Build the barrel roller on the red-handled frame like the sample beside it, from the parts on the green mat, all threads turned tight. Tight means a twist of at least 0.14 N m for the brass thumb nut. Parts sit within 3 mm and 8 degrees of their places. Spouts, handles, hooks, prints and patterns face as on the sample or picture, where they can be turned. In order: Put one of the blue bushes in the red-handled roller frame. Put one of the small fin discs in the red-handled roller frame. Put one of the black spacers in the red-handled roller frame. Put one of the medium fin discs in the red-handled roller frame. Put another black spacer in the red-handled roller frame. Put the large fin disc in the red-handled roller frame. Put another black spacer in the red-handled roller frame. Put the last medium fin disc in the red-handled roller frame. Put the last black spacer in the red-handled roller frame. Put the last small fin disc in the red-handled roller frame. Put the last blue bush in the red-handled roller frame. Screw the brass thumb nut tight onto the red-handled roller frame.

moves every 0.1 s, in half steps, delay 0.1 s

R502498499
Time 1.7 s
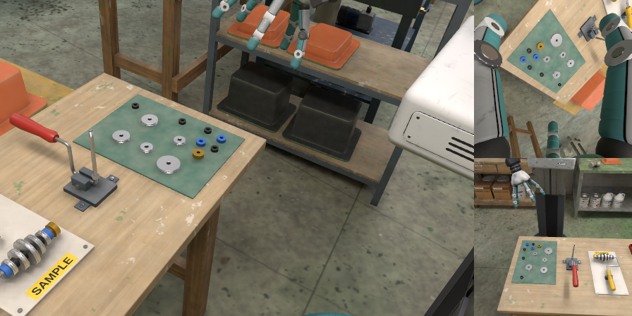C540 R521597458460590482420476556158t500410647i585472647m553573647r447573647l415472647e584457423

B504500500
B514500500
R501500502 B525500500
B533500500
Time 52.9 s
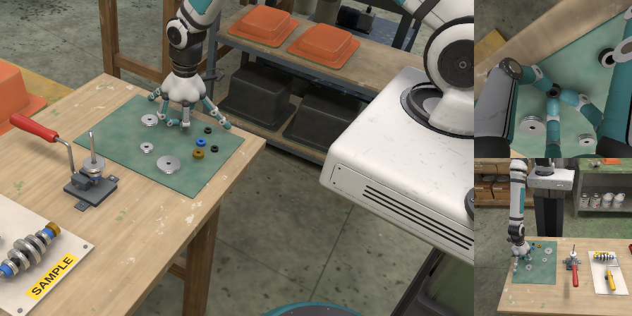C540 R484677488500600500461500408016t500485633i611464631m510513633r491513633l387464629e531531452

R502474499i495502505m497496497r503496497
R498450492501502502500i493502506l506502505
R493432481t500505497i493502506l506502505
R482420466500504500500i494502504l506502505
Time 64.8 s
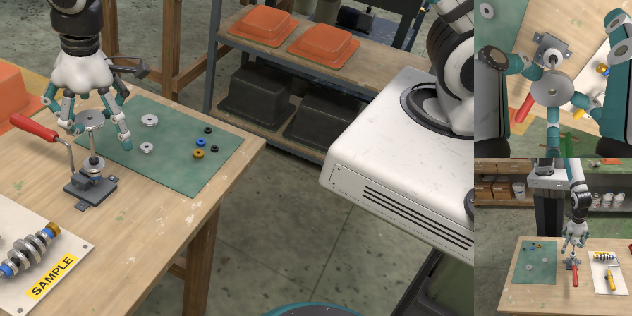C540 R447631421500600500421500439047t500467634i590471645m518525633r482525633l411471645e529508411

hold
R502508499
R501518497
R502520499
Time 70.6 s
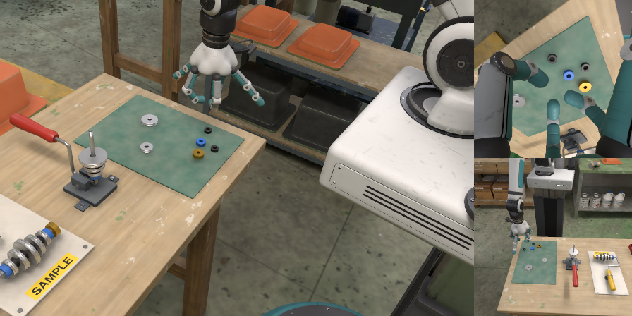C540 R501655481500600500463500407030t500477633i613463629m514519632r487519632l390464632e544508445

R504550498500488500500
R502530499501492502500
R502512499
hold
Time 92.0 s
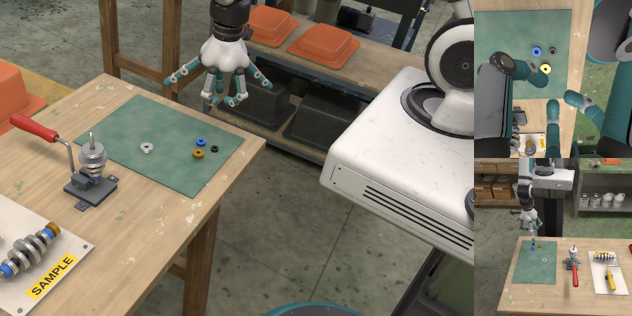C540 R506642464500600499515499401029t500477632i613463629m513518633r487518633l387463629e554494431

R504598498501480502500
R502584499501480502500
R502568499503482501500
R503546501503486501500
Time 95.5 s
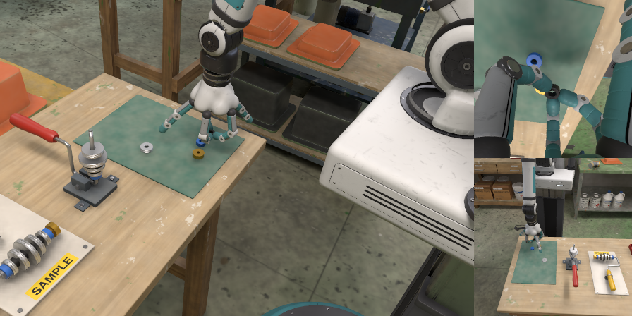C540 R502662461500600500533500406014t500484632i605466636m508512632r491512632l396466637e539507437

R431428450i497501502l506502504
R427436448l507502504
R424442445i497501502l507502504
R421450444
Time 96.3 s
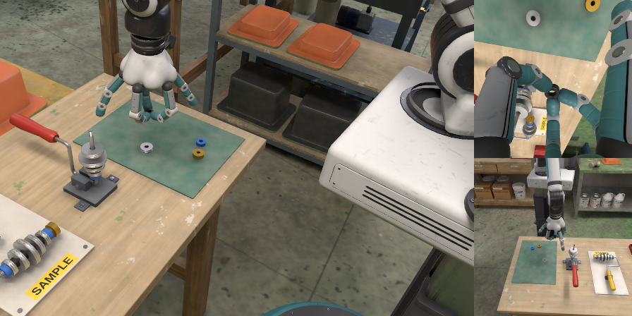C540 R469636437500600501533500406014t500484632i597468642m508512632r491512632l410471644e538501418

R424478445
R437484454
R450490464
R469494475
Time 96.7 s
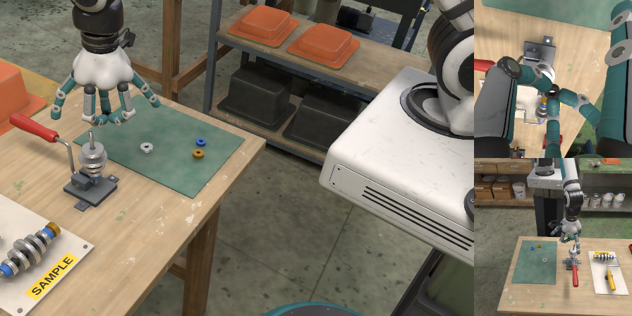C540 R452632425501600500533500406014t500484632i596468642m508512632r491512632l411471645e532506413

R482498484
hold
hold
R503498501
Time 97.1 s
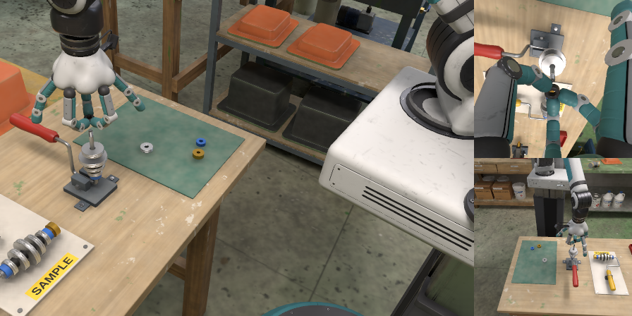C540 R447631421500600500533500406014t500484632i596468642m508512632r491512632l411471645e529508411

hold
hold
R504508500
R504520500
R504522500
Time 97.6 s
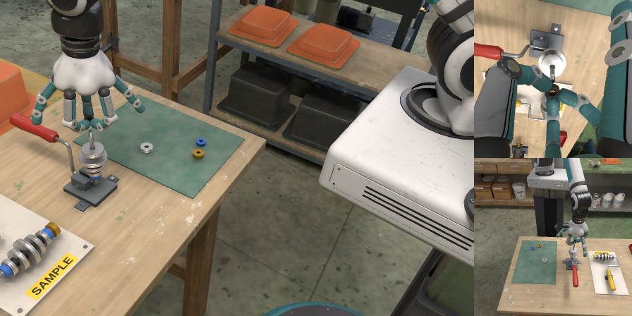C540 R447633421500600500533500406014t500484632i596468642m508512632r491512632l411471645e529509411

R503518501
R503516501
R504520500
R504532500
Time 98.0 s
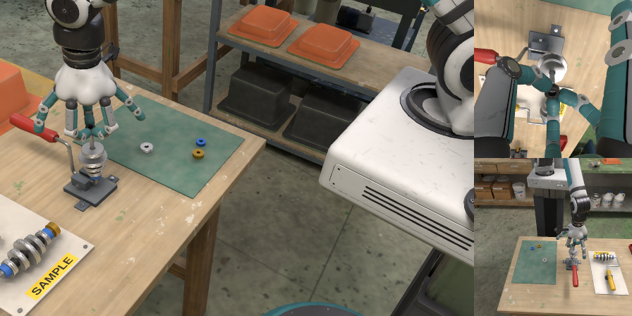C540 R447638421500600500533500406014t500484632i596468642m508512632r491512632l411471645e527511411

R502544499
R502540499
R503528501
R503512501
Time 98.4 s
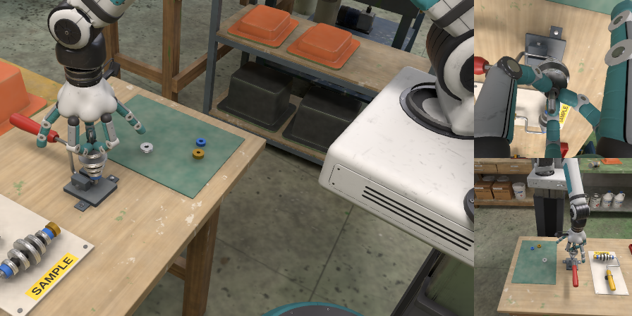C540 R447646421500600500533500406014t500484632i596468642m508512632r491512632l411471645e523515412

hold
hold
Rt500503498m498497497r502497497
R503498501500498500500t500501499m499499499r501499499
Rt500499500m500501500r500501500
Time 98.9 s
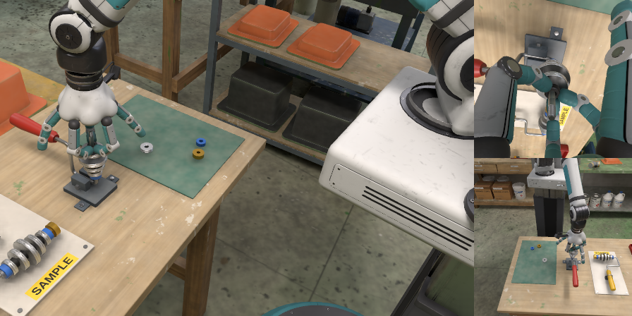C540 R447647421500600500533500406014t500484632i596468642m508512632r491512632l411471645e523516412

hold
R504496500500498500500t500499500m501501500r499501500
Rm501501500r499501500
Rt500497500i501500499m502503500r498503500l498499499
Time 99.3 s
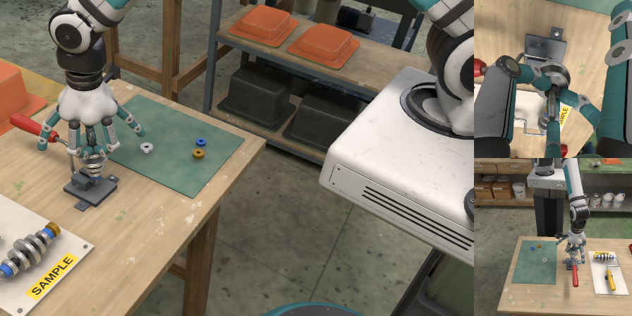C540 R447647421500600500535500406017t500483632i596468642m509513633r491513632l411471645e523516412

R503496501501498502500t500493500i506498496m505506500r496506500l491497496
R503486501t500490500i510497493m506508500r494508500l487496493
R503472501i510497492m506507500l487496492
R503450501i507498494l488496491
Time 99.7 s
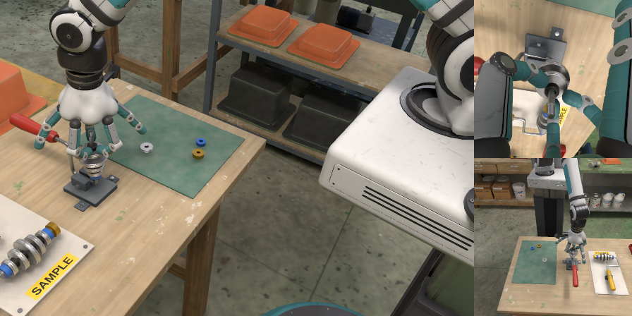C540 R447646421500600500536501407029t500476632i601467639m513518632r487518632l403469641e523515412

R504434505i507498493r498502500l489496491
R514440520i506498495
R525460539i505498496m500501500l495498496
R533490562l497499498
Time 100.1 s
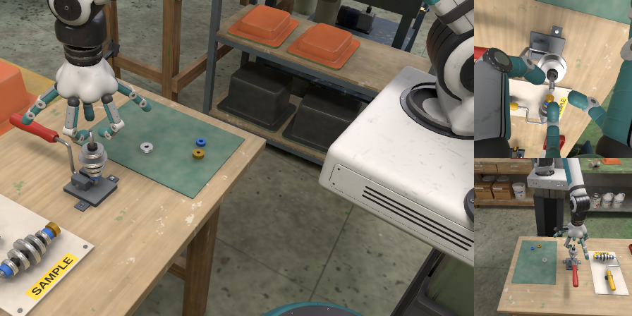C540 R448635423499600501536501407040t500472632i610464631m517522632r484522632l390464631e528509412

R540516578
R544540581
R544554577
R540566572500500500500
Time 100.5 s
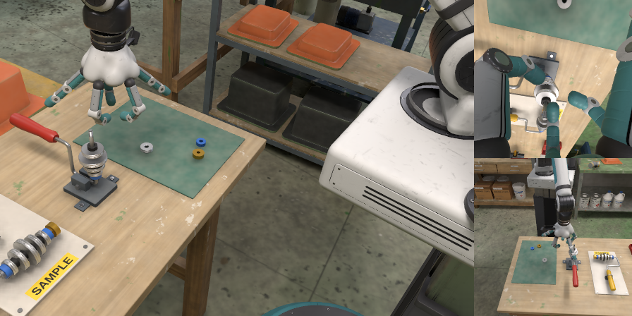C540 R456637438500600500536500407040t500472632i613463629m516523632r484522632l387463629e531508419

R537572567
R535576561
R531578552
R523572540
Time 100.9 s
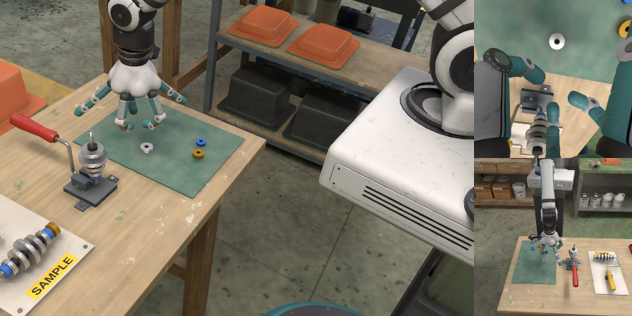C540 R463653453500600500536500407040t500472632i613463629m516523632r484522632l388463630e528515428

R516560526
R509542514
R505524506
R503510503
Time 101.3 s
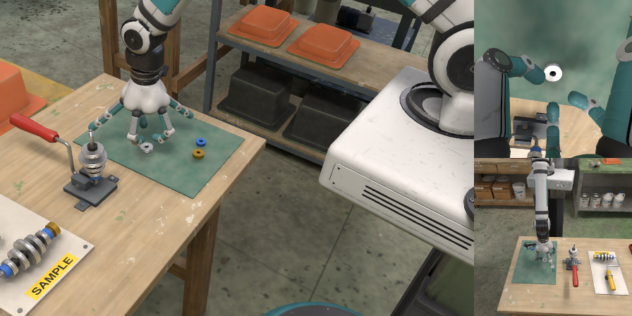C540 R466667459500600500536500407040t500472632i613463629m516523632r484522632l388463630e524523434

hold
hold
hold
R504508498
R504518498
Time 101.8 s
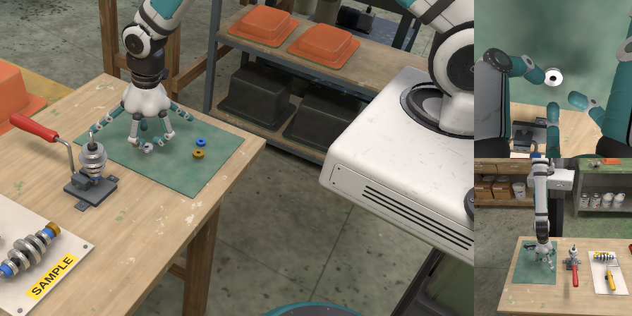C540 R467668459500600500536500407040t500472632i613463629m516523632r484522632l388463630e524524434

R502530499
R501536502
R503532501
R503520501
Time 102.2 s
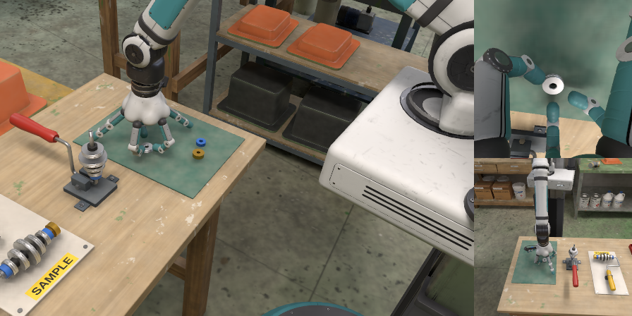C540 R466674459500600500536500407040t500472632i613463629m516523632r484522632l388463630e521529435

hold
hold
Rt500502500m499499500r501499500
R502500499500502500500t500505500m497496500r503497500
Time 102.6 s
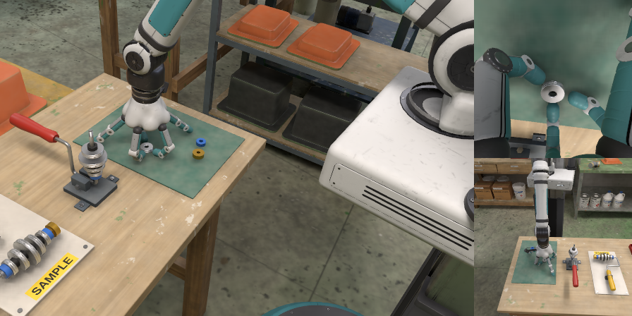C540 R467677459500600500536500407040t500472632i613463629m517523632r484522632l388463630e521531435

hold
R503500501500502500500t500504501r502496501
Rt500504501m497496501r502496501
R503500501500502500500r502496500
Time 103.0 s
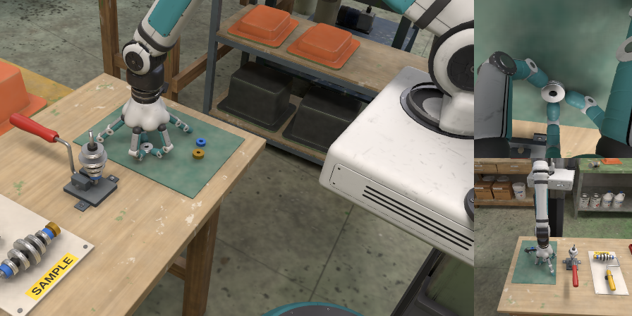C540 R466677459500600500535500406031t500477632i613463629m514519632r486519632l388463630e521531435

Rt500504500m497496500r503496500
R504498500500502500500t500500499m499499499r500499499
R504488500t500502498i499501501m499498498r501499498
R502472499t500504496i496501503m498497497r502497497l503501503
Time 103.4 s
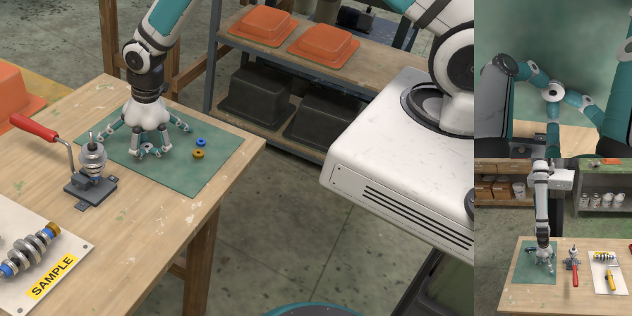C540 R467677459500600500533500406027t500478633i613463629m512517633r487517633l388463630e521531435

R499444494t500506496i493502506m497496497r503496497l507502506
R496422486t500505497i494502505l508503507
R487406473i494502505l507502506
R482402460t500504498i494502505l506502505
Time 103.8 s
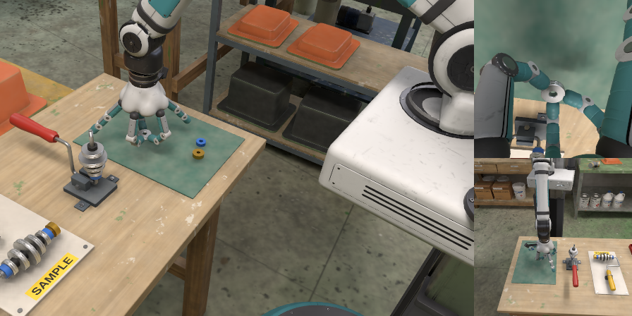C540 R465664457500600500533500406025t500480632i606465635m512517632r488517632l394465636e524523433

R476406447i494502504
R471414441i494502504l503501502
R466422432i494502504
R464428426i494502504l501501501
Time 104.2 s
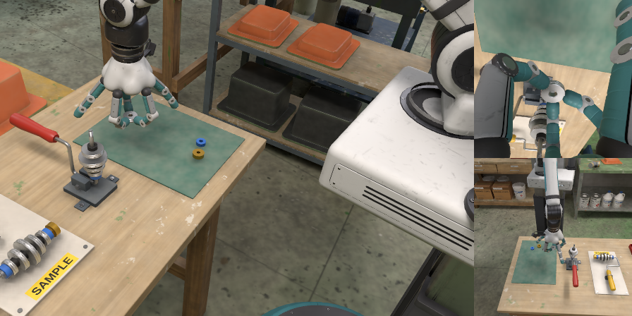C540 R459645445500600501533501406025t500480632i599468640m512517632r488517632l400467640e529512424

R462440423i494502503l503501502
R461452425
R467468434i498501501r503497498l501500500
R473480446i497501502l501500500
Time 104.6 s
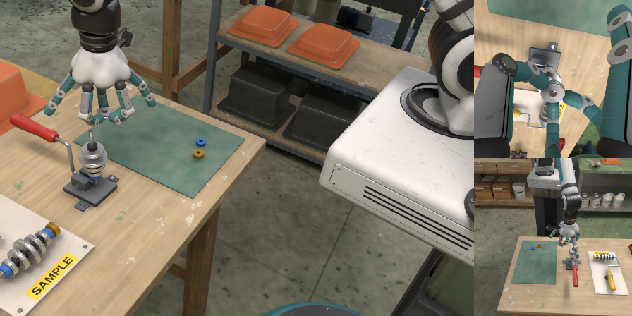C540 R451633429500600501533501406025t500480632i593470644m512517632r488517632l402468641e530508415

R483490464i496501502l502501501
R491494480i498501501l504501502
R500496491l505502503
R503498497i499500500
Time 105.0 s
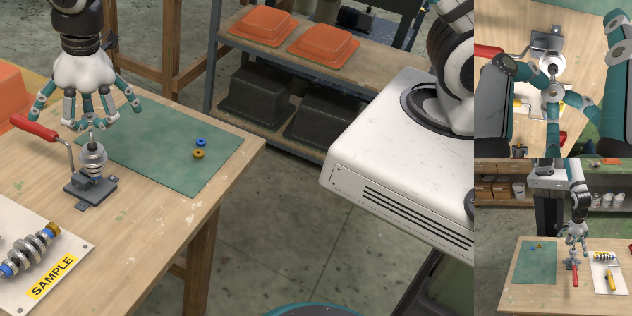C540 R447631422500600500533500406025t500480632i590471645m512517632r488517632l405469642e529508411

hold
R503498501
R503498501
R503508501
R503518501
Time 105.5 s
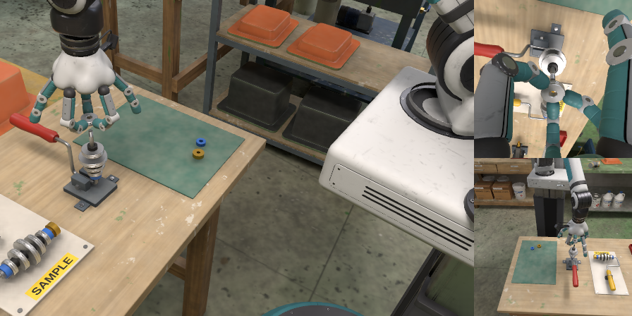C540 R447632421500600500533500406025t500480632i589471645m512517632r488517632l408470644e529508411

R503522501
R503518501
R503514501
R503514501
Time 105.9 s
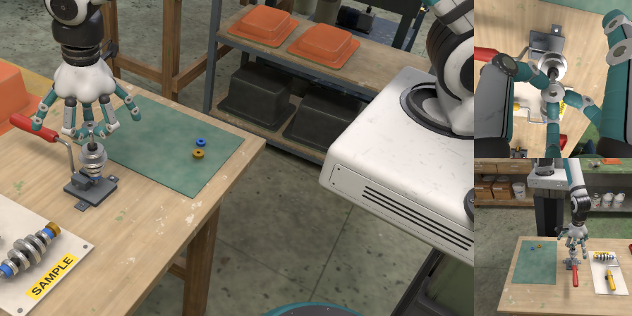C540 R447636421500600500533500406025t500480632i589471645m512517632r488517632l408470644e527510411

R503526501
R504536500
R502532499
R502522499
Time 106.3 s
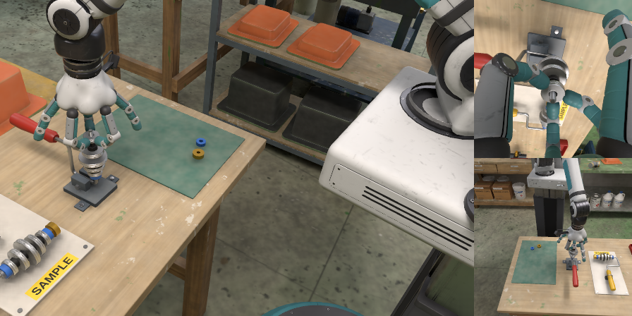C540 R447643421500600500533500406025t500480632i589471645m512517632r488517632l408470644e525513412

R503510501
hold
hold
hold
Rt500503498m499497498r502497498l501500500
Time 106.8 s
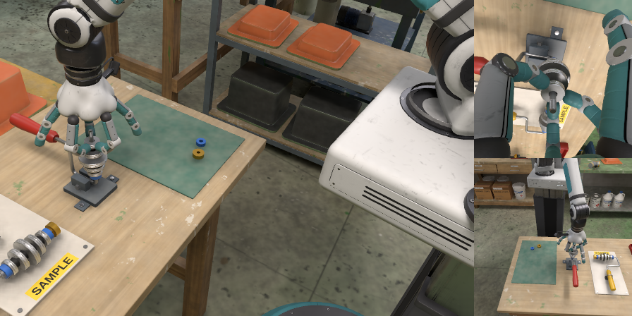C540 R447645421500600500533500406025t500480632i589471645m512517632r488517632l408470644e523515412

R503498501500502500500t500501499m500499499r501499499l501500500
Rt500499500m500501500r500501500l499500500
Rm500501500l499500500
R504496500500502500500t500499500m500501500r499501500
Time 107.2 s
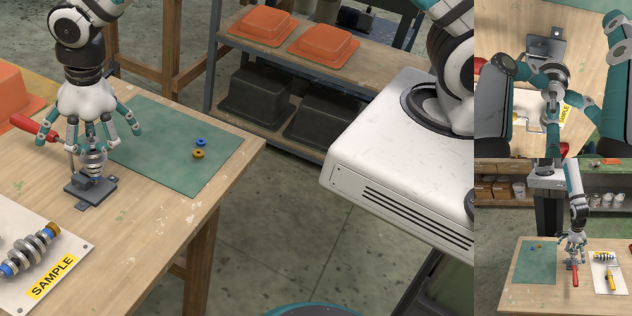C540 R447645421500600500533500405027t500478632i589471645m513517632r487518632l408470644e523515412

Rt500499500m501501500
R502498499t500497500m502503500r498503500
R502496499501502502500m502502500r498502500
R503484501i508498496l493498496
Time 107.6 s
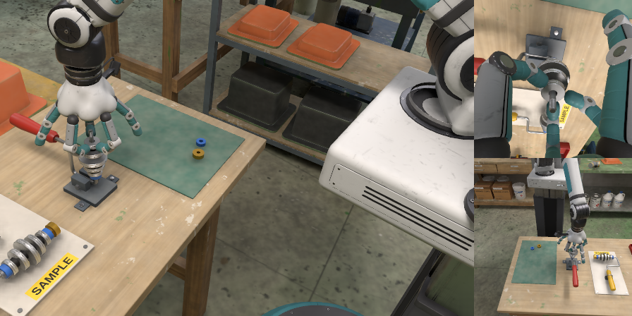C540 R447645421500600500532500405032t500476632i589471645m514519632r486519632l408470644e523515412

R505470502t500499500i515495491m501501500r499501500l489496493
R507450506498502501500t500499500i516495490l489496493
R515440513498506501500i515495490l491497493
R539450533500508500500i511497492l493498494
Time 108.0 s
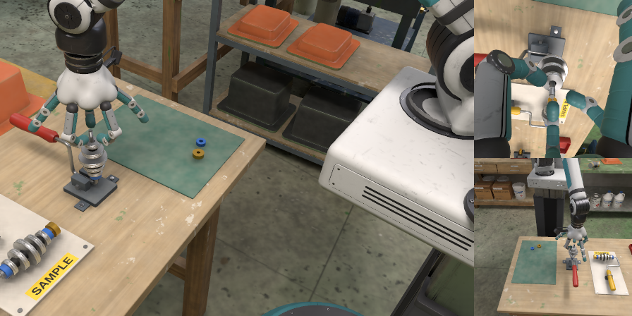C540 R447637422499600500530500405035t500475632i603466637m515521632r485521632l397467638e526512412

R561472551500510500500i507498494
R575496567499512498500l495498495
R580514573499512498500i502499498
R580526573500512500500i504499496
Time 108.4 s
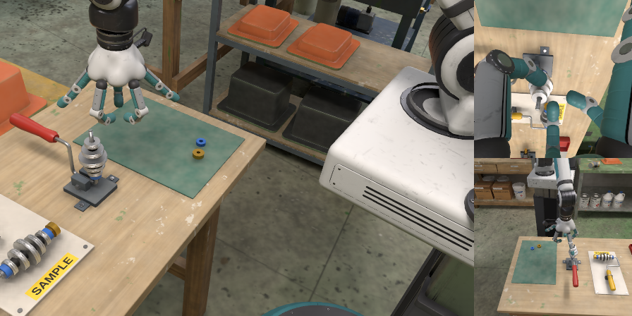C540 R460634434500600500522500402035t500474632i610464632m515521632r485521632l396466637e534504416

R579534571502512499500i504499496
R578542570502512499500i502499498
R576548569500512500500i503499497
R573554568500512500500i503499497
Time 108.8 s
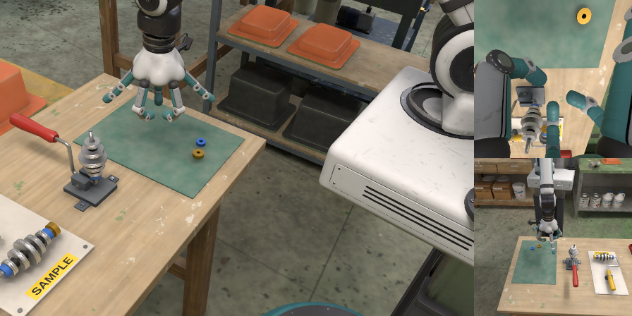C540 R477642449500600500513500401035t500474632i611464631m515521632r485521632l395466636e539502424

R571558564502512499500i501500499
R569564559502512499500i501500499
R563568555500512500500
R551566545500512500500
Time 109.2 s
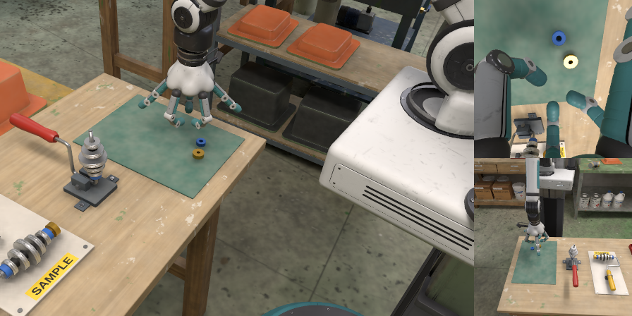C540 R491655462500600500504500400035t500474632i611464631m515521632r485521632l395466636e539506434

R537558533503512501500
R522544519503510501500
R510528507500506500500
R503512501
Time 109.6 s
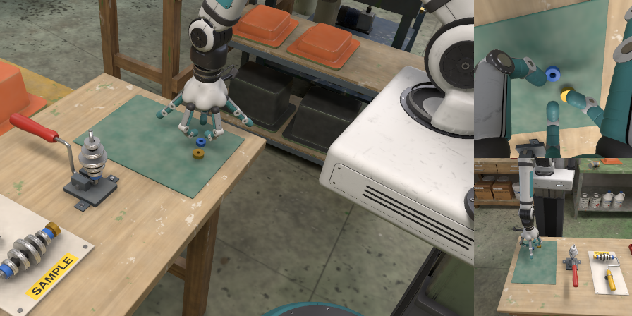C540 R498667469500600500496500400035t500474632i611464631m515521632r485521632l395466636e537513442

hold
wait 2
R503498501
R503504501
R503512501
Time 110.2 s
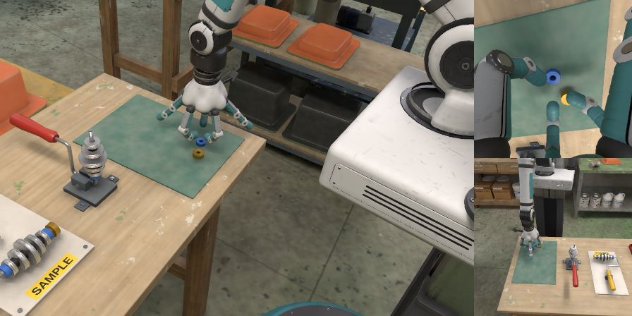C540 R498668469500600500496500400035t500474632i611464631m515521632r485521632l395466636e536514443

R502524499
R502536499
R503534501
R503524501
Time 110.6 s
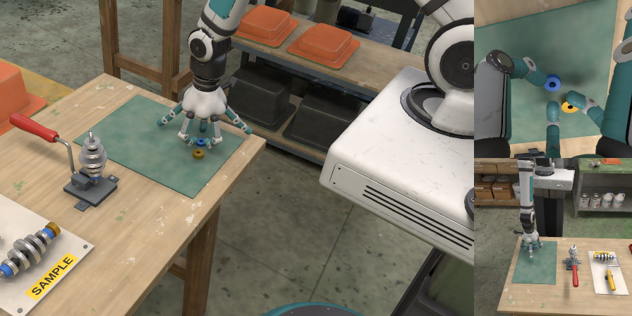C540 R498673469500600500496500400035t500474632i611464631m515521632r485521632l395466636e534518445

R503514501
Rl494498495
Rl494498495
Rl494498495
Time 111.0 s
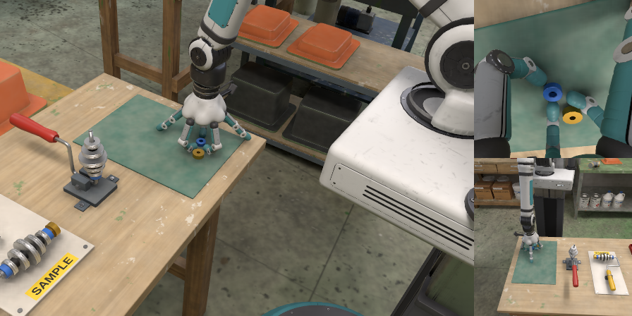C540 R498677469499600500496500400035t500474632i611464631m515521632r485521632l394465635e532521446

Rl494498494
Rt500503501m498498501r502498501l497499497
Rt500504501m497497501r503496501
Rt500504500m497496500
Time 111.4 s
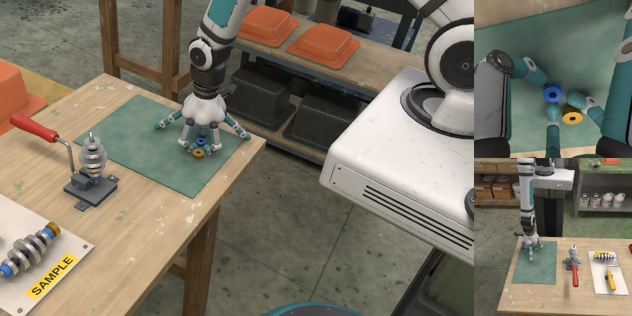C540 R498677469500600500496500400035t500475632i611464631m515521632r485521632l389464631e532521446

R502500499500498500500t500505500m497496500r503496500
Rt500504500m497496500r503496500
Rt500504500m497496500r503496500
R503500501500498500500t500504500m497496500r503496500
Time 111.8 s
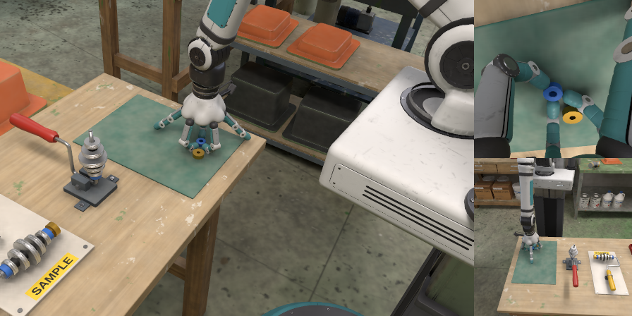C540 R498677469500600500497500400024t500481633i611464631m512516633r488516633l389464631e532521446

Rt500500499m500499499r500499499
R503494501t500502498i501500499m499498498r501498498l500500499
R503484501t500504497i498501502m498497497r503497497l503501502
R498460496t500505497i494502505m497496497r503496497l506502505
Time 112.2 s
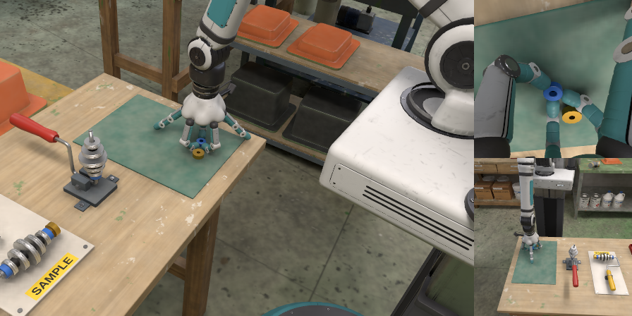C540 R498677469500600500498500400021t500481633i611464631m511515633r489515633l389464631e532521446

R491434491500498500500i493502506l506502505
R479418479500494500500t500505497i493502505l504501503
R464414466500494500500i494502505l502501502
R452418454500494500500i495501503
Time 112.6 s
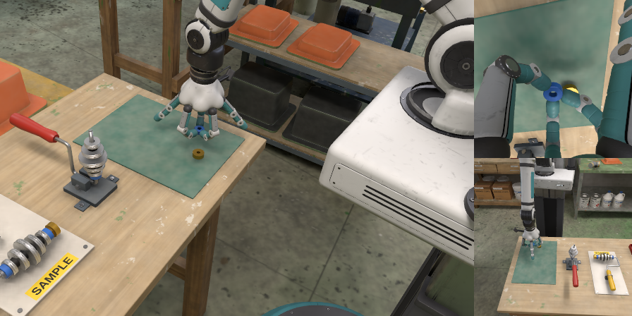C540 R495665467500600500500500400020t500482632i604466637m511514632r489514632l399467639e536512440

R444424446500492500500i495502504r503496497
R440432442500492500500
R437438439500494500500i497501502l501500500
R433444436498494501500i501499499l501500501
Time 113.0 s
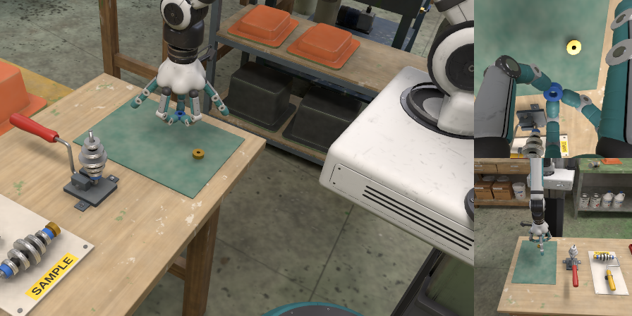C540 R483648455500600501505501400019t500483632i599468641m511514632r489514632l400467640e539504429

R430450435498492501500l502501501
R430456433498492501500l504501502
R427460432500494500500l503501502
R430466433500494500500l504501502
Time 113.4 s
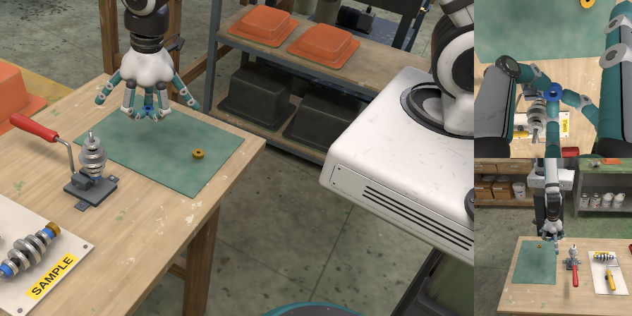C540 R468638441500600500510500401019t500483632i596469642m511514632r489514632l402468641e537502420

R432474434498492501500
R440482442498492501500
R450488453498494501500l503501501
R465492468498494501500
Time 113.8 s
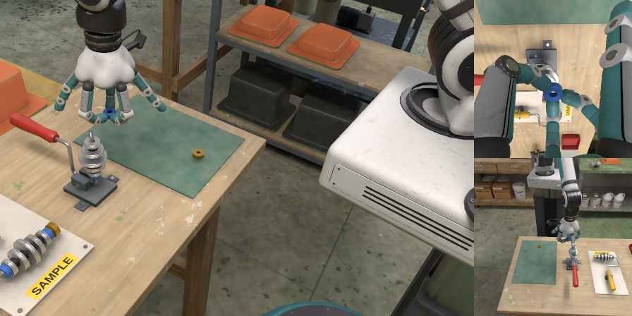C540 R453632427500600500515500401019t500483632i596468642m511514632r489514632l406469643e532506414

R479496479r503497497l503501501
R491498489501498502500l503501501
hold
hold
